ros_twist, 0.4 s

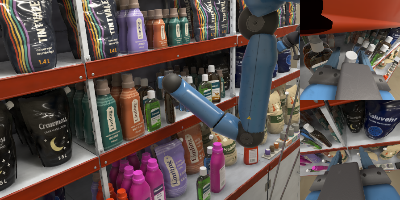R 545 -210 569, 72 35 -60, 44 -90 0, 57. L 505 356 541, 95 -27 -16, -28 -96 0, 59. Base. Camera -627 782 810, 92 -27 -28, -31 -95 -8

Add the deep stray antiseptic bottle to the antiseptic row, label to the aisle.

right_twist: {linear: {x: 0.000, y: 0.000, z: 0.000}, angular: {x: 0.00, y: 0.00, z: 0.00}}
right_gripper: {position: 0.057}
left_twist: {linear: {x: -0.005, y: 0.002, z: 0.000}, angular: {x: 0.01, y: 0.04, z: 0.68}}
left_gripper: {position: 0.059}
cmd_vel: {linear: {x: 0.000, y: 0.000}, angular: {z: 0.000}}
